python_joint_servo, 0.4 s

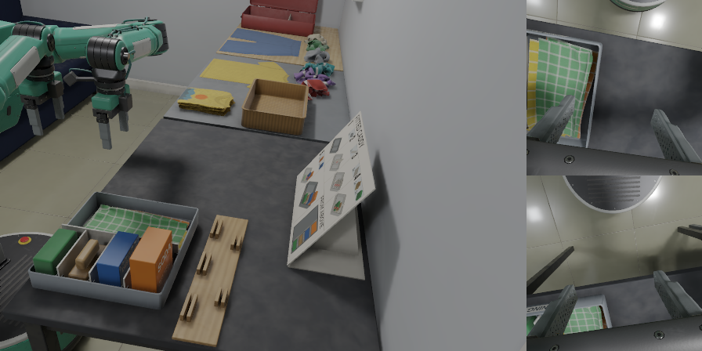R joints 101 19 -78 126 -73 96 -79, 349 -10 1010, 1 0 -100, -13 99 0, 90. L joints 100 18 -84 97 100 -98 87, 537 -1 1012, 0 1 -100, -13 99 1, 90. Torso joints 537. Base. Camera 1090 -822 1523, -16 83 -53, 96 26 11
right.servo_j([1.758, 0.337, -1.362, 2.203, -1.275, 1.679, -1.374])
right.gripper.move(0.090)
left.servo_j([1.746, 0.312, -1.465, 1.686, 1.749, -1.716, 1.525])
left.gripper.move(0.090)
torso.move(0.537)
base.move(0.000, 0.000, 0.000)

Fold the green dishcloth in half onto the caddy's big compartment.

right.servo_j([1.754, 0.339, -1.365, 2.196, -1.278, 1.680, -1.384])
left.servo_j([1.742, 0.311, -1.467, 1.675, 1.747, -1.716, 1.515])
base.move(-0.041, 0.000, 0.000)
